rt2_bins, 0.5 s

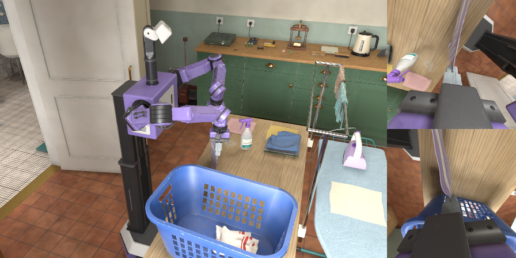R 460 -162 1084, -2 -10 -99, 95 32 -6, 2. L 362 126 1084, -8 7 -99, -95 -32 6, 2. Base. Camera 761 -1435 2032, -27 80 -53, 95 31 -1

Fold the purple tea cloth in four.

0 165 141 107 124 141 127 255 165 140 108 123 142 128 255 128 128 128
